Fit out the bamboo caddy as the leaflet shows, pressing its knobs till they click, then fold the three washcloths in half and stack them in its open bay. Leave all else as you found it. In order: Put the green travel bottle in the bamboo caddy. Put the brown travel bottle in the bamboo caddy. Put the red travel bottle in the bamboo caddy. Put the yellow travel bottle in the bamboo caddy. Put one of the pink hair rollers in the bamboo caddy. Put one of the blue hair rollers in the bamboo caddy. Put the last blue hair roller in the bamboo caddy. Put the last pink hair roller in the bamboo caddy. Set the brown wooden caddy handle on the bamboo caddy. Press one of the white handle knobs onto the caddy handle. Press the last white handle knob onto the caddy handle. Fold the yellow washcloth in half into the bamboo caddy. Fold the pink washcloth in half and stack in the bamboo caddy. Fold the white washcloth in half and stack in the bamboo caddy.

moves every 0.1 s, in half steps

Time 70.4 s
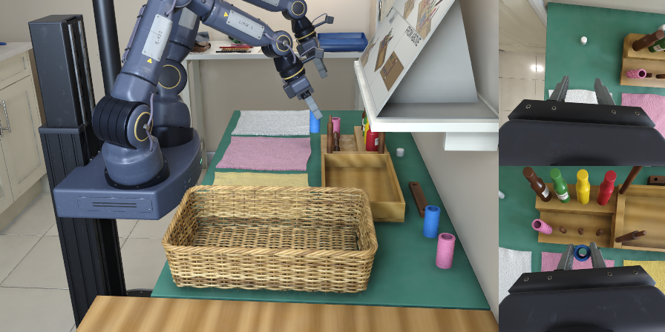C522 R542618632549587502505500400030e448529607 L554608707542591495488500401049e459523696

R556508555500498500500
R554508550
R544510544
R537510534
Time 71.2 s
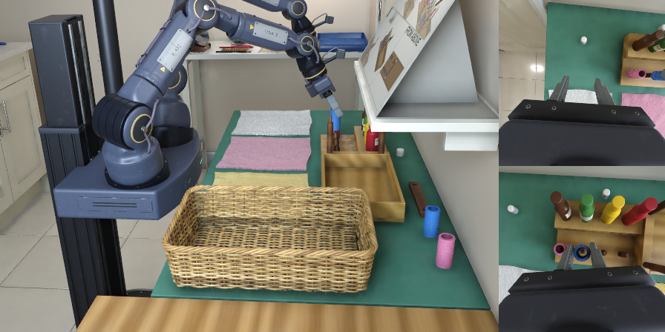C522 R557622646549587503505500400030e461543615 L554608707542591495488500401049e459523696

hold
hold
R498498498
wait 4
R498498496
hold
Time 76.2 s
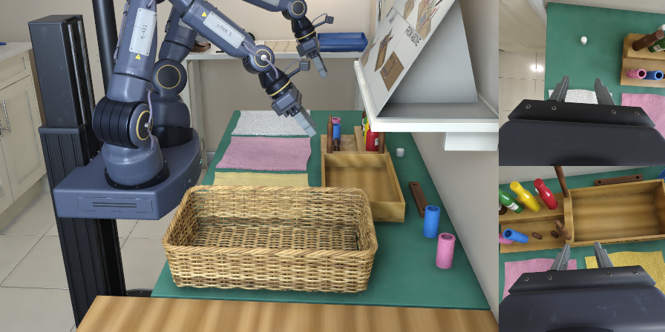C522 R534618595560580492486500401046e438521598 L554608707542591495488500401049e459523696

R530498401497520486500
R544500406497522486500
R550502408497522488500
R552502408495522488500
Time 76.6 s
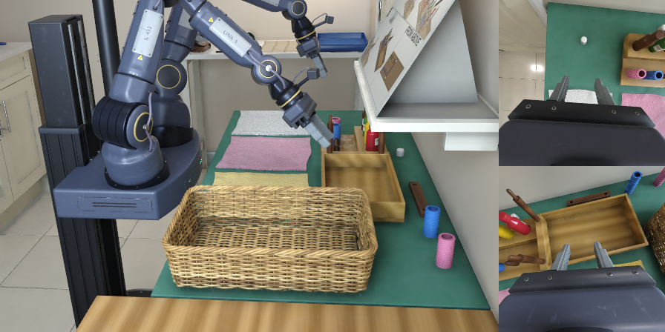C522 R542618574565574480471500404046e446524598 L554608707542591495488500401049e459523696

R552502410495522488500
R552502412497522488500
R550502412497520488500
R550504416497520488500
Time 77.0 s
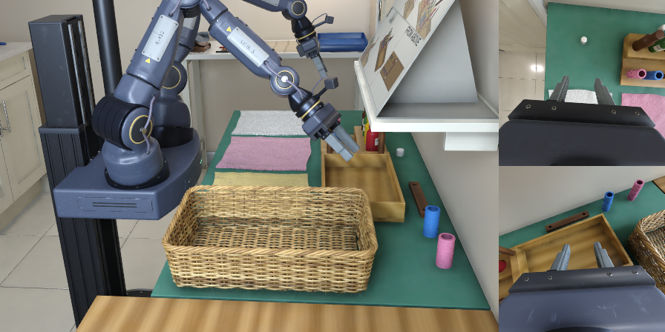C522 R554619555567567468457500410046e459530598 L554608707542591495488500401049e459523696

R547510424496516492500
R547514434496512496500
R547518438498512496500
R547520440500512496503
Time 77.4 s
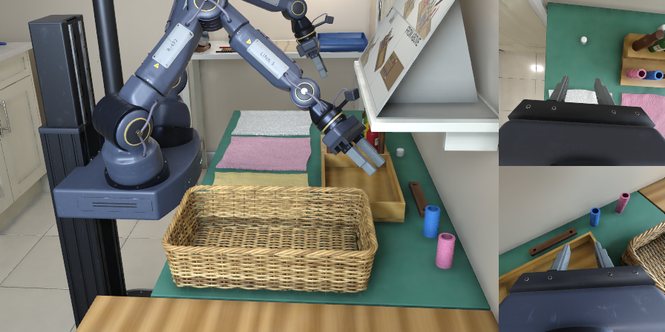C522 R565622540565563459447500415046e471538595 L554608707542591495488500401049e459523696

R545520442500510498500
R545520440498510498500
R545520442498510498500
R545520444498510498500
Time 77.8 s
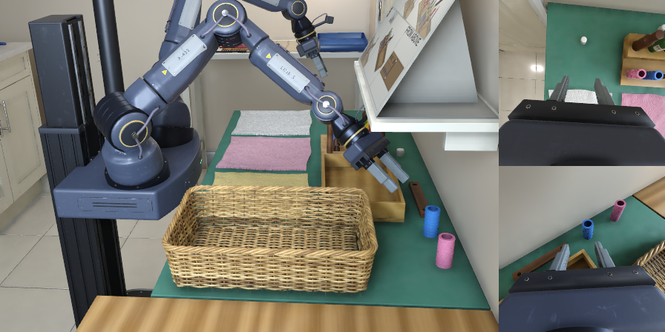C522 R575627528563562453440500420049e482547590 L554608707542591495488500401049e459523696

R534514455500506498500
R521508469500504498500
R511502482
R504500492
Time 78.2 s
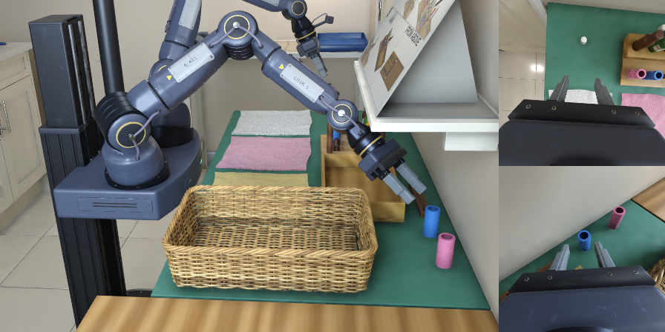C522 R581629521561562451437500422049e488553586 L554608707542591495488500401049e458523696

R500500496
hold
R498500498500502500500
hold
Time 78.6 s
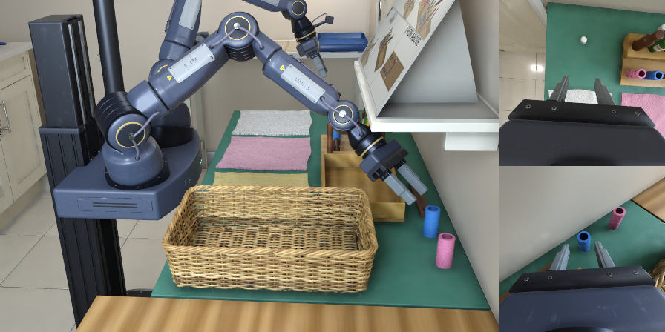C522 R581630520561562450437500422049e488553586 L554608707542591495488500401049e458523696

hold
hold
R500502496
R504506492
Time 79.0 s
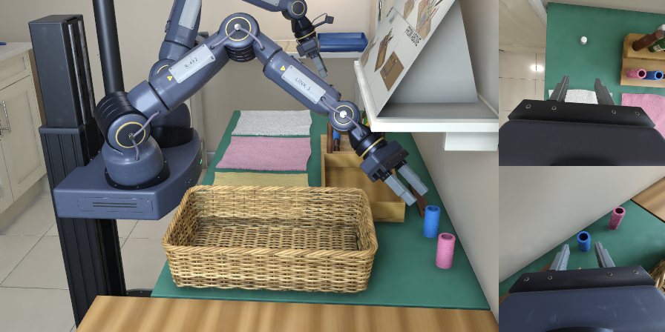C522 R581630520561562450437500423049e488554586 L554608707542591495488500401049e458523696

R509510488502498502500
R511512486504498504500
R511514482504500504500
R513516485
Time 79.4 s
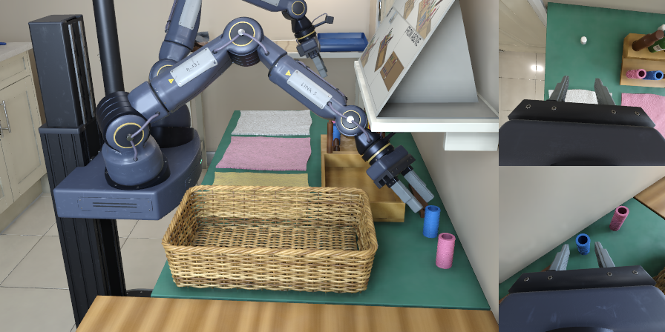C522 R584633517559564452437500422049e491555581 L554608707542591495488500401049e458523696

R513516485502500502500
R511514484504500504500
R511514484504500504500
R511514484504500502500
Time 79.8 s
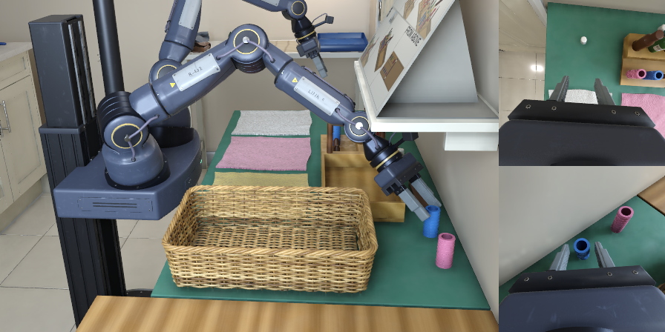C522 R587637514558567453437500422049e493559576 L554608707542591495488500401049e458523696

R509512488
R506508490502498502500
R502504494
hold
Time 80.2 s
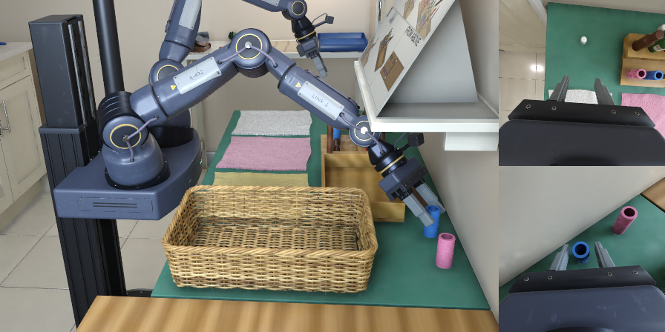C522 R589638512557568454438500422049e495560572 L554608707542591495488500401049e458523696

hold
hold
hold
R498498500500500500496
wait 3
R498500498500500500496
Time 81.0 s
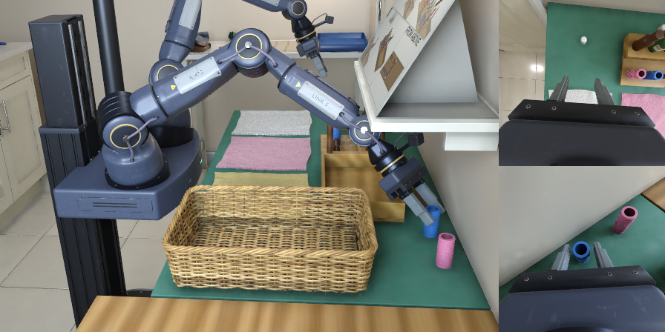C522 R589638512557568454438500422045e494560572 L554608707542591495488500401049e458523696

hold
R498498498500500500496
hold
R498498500500500498496
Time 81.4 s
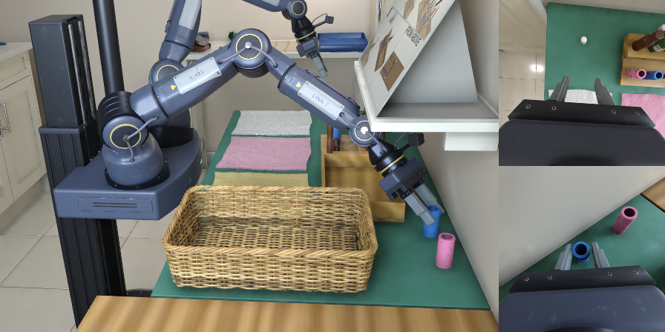C522 R589638512557568454438500422033e495560572 L554608707542591495488500401049e458523696

hold
R498500500500500500496
hold
R498498498500500500496
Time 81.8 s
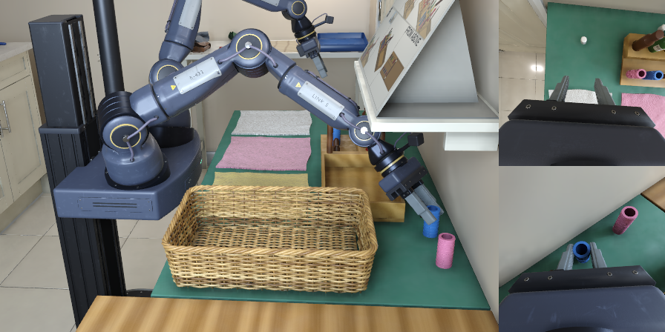C522 R589638512557568454438500422030e495561572 L554608707542591495488500401049e458523696

hold
R498498498500500500496
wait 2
R496492500500500498500
R492482502498500496500
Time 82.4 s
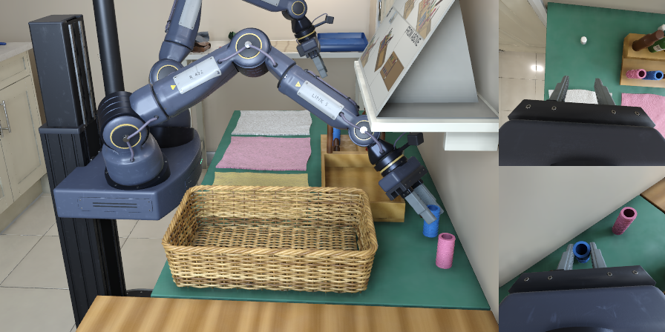C522 R588638512558567454438500422030e494560572 L554608707542591495488500401049e458523696

R486468503496500494500
R480458507494498492500
R474452509492496492500
R467452513494494494500
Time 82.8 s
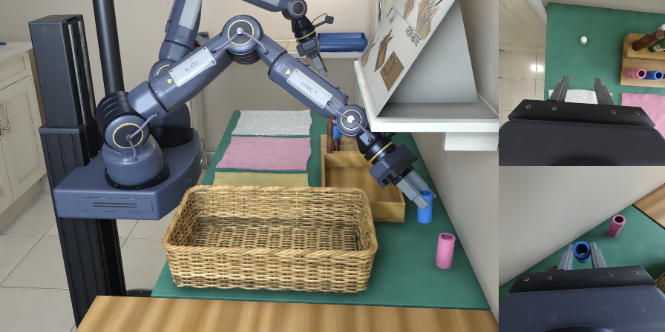C522 R584629514562562453440500420030e490554577 L554608707542591495488500401049e458523696

R463454524498490496500
R456458538500484500500
R454464552502478502500
R451470560502476504500
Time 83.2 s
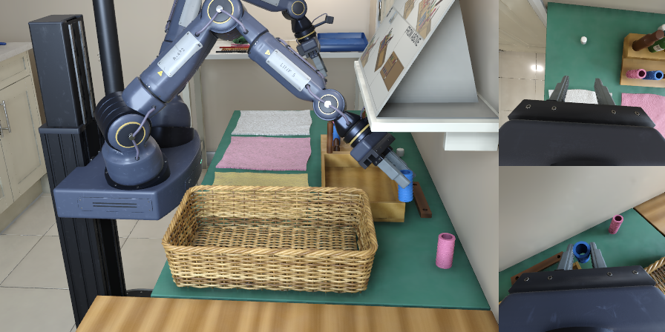C522 R575620524568562461451500413030e480540577 L554608707542591495488500401049e459523696

R447480568504478508500
R443488578504478510500
R438494585504478510500
R438498585504478510500
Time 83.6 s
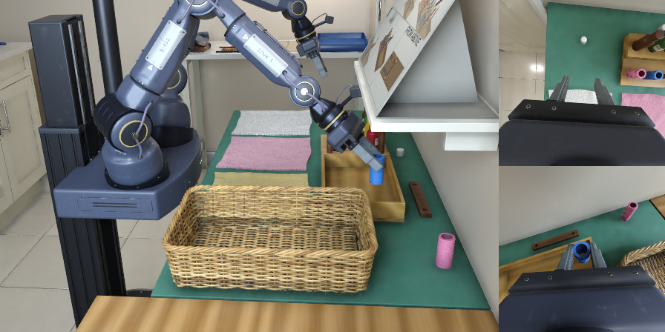C522 R563618541569567474465499406030e468528576 L554608707542591495488500401049e459523696

R438500589504478510500
R438500589503478512500
R438500587503478512500
R440498589504478510500
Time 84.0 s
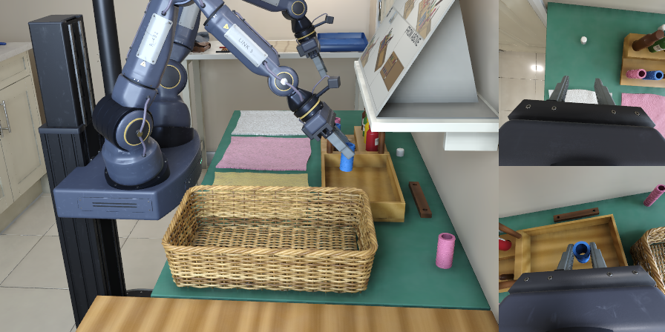C522 R550618560567573487482499402030e456521577 L554608707542591495488500401049e459523696

R446500592502478506500
R448502594502480504500
R452500594502480504500
R452500594500480504500
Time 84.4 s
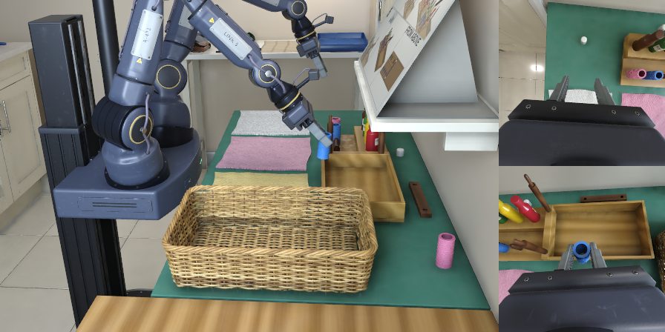C522 R540618581566575498497500400030e447518582 L554608707542591495488500401049e459523696

R456502594500480502500
R462502594500482502500
R480502599502484498500
R500502600502488494500 L498498498
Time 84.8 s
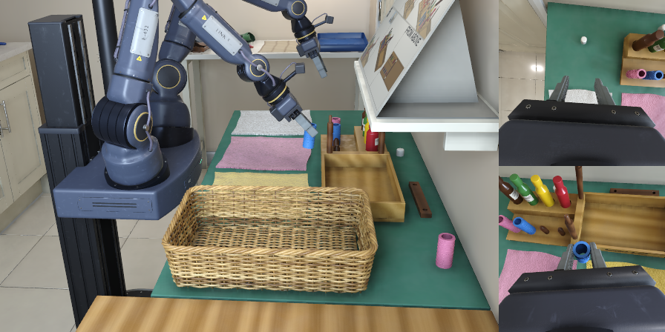C522 R534619602566575506509500400030e441519590 L554608707542591495488500401049e459523696

R516504599502490492500
R522504599502492490500
R532504584500494490500
R545502574500494492500
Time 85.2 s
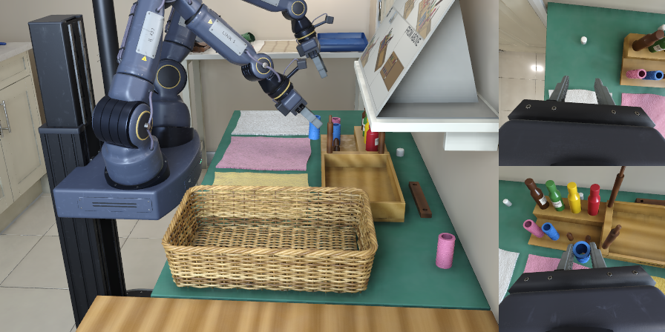C522 R540620622570571510515499401030e441525605 L554608707542591495488500401049e459523696

R558502555502498494500
R564504541502500494500
R557506531
R543508522500500496500
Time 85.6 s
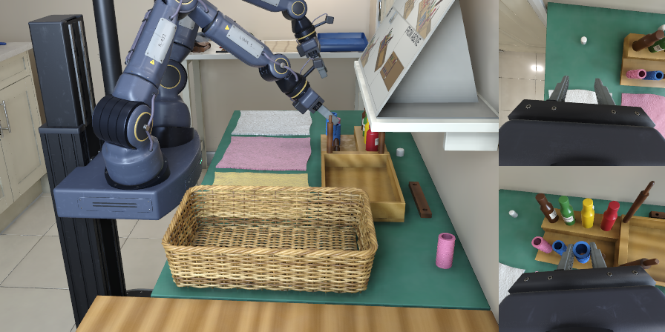C522 R553622631572569511515500401030e449533611 L554608707542591495488500401049e459523696

R528506511
R514504505
R504502500
hold
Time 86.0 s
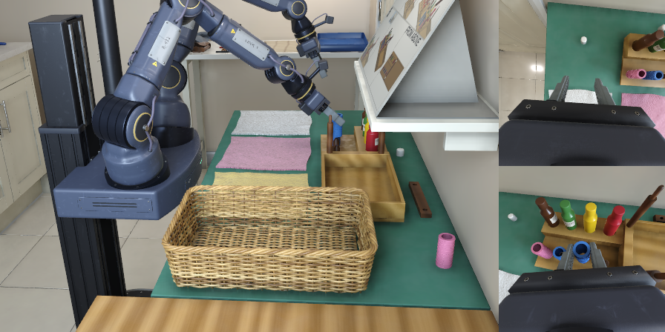C522 R556623632573568510515500401030e452536613 L554608707542591495488500401049e459523696

R498500498
hold
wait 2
R498500500
R498502500
